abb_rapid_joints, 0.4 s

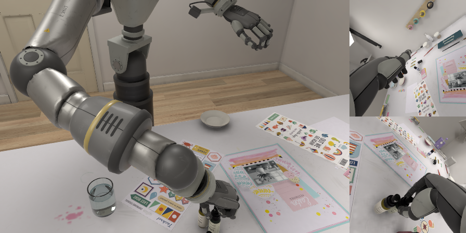R joints 38 63 -45 75 102 -49 -59, 543 -403 819, 0 0 -100, 67 74 0, 9, tips 13 24 105, 13 55 106, 5 36 63, -9 34 55, -18 32 50. L joints 106 8 -98 118 46 -97 94, 490 -90 1075, 25 15 -96, -95 23 -21, 0, tips 54 -80 67, 20 -68 88, 4 -71 93, -11 -66 89, -26 -58 77. Torso joints 261. Camera 635 -760 1293, -40 74 -54, 88 48 0
T_ROB_R: MoveAbsJ [37.5,62.8,-44.7,75.4,102.3,-48.5,-59.5], vmax, fine, tool0;
T_ROB_R: g_MoveTo 8.8;
T_ROB_R: Set_thumb [12.8,24.3,104.5];
T_ROB_R: Set_index [12.7,55.1,105.6];
T_ROB_R: Set_middle [5.2,36.3,62.6];
T_ROB_R: Set_ring [-8.6,34.0,55.4];
T_ROB_R: Set_little [-17.7,32.5,50.2];
T_ROB_L: MoveAbsJ [106.1,8.2,-98.2,118.0,45.6,-97.3,93.8], vmax, fine, tool0;
T_ROB_L: g_MoveTo 0.0;
T_ROB_L: Set_thumb [53.7,-80.1,66.8];
T_ROB_L: Set_index [19.7,-67.5,88.4];
T_ROB_L: Set_middle [3.9,-70.5,93.0];
T_ROB_L: Set_ring [-11.3,-66.0,88.5];
T_ROB_L: Set_little [-26.4,-58.0,76.7];
Set_torso [260.6];

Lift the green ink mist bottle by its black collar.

T_ROB_R: MoveAbsJ [37.8,63.6,-44.6,76.7,102.1,-48.9,-58.2], vmax, fine, tool0;
T_ROB_R: g_MoveTo 0.0;
T_ROB_R: Set_thumb [13.8,38.2,100.5];
T_ROB_R: Set_index [14.6,41.6,101.6];
T_ROB_R: Set_middle [5.2,36.3,59.6];
T_ROB_R: Set_ring [-8.6,34.0,52.0];
T_ROB_R: Set_little [-16.7,32.7,47.8];
T_ROB_L: MoveAbsJ [107.7,1.4,-111.8,119.9,29.6,-96.8,91.2], vmax, fine, tool0;
T_ROB_L: Set_thumb [54.6,-80.3,66.9];
T_ROB_L: Set_index [19.0,-67.5,89.0];
T_ROB_L: Set_middle [3.9,-71.0,93.8];
T_ROB_L: Set_ring [-11.4,-65.9,88.5];
T_ROB_L: Set_little [-26.4,-57.8,76.6];
Set_torso [261.5];
